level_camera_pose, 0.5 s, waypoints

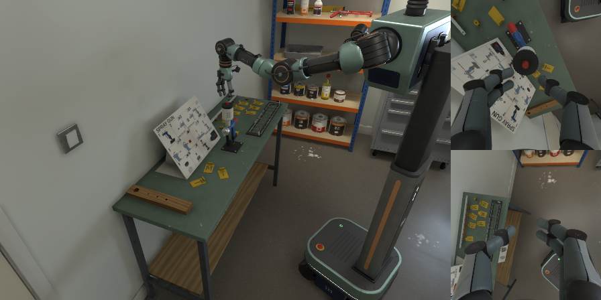R 644 610 1756, -20 86 46, 94 29 -14, 33, tips 0 -26 145, 12 25 147, -12 24 147. L -19 617 1375, -3 100 1, 51 3 -86, 39, tips 0 29 145, 12 -27 147, -12 -28 146. Base. Camera 979, -2 57 82, 100 3 0
R661652689480586546594529486033t500500500i500500500m500500500 L495654594497600501551503414039t500500500i500500500m500500500 B500500500

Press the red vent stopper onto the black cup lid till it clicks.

R661652689480586546594529486034m500500499 L484648576470594515547528416060t500510500i500489500m500490500
